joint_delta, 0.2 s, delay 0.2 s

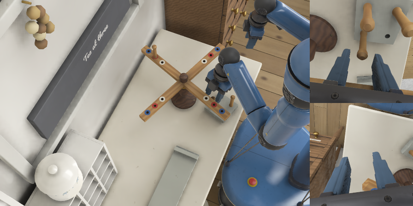R joints -1 -21 137 2 -110 -20, 305 -204 857, 9 3 -100, -38 93 -1, 40. L joints -42 -2 103 -17 -107 107, 358 48 773, 11 27 -96, -93 36 0, 40. Torso joints 662. Base. Camera 157 808 2239, 24 -39 -89, -90 -42 -6

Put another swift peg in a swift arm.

L501498466503535509500 B500500500
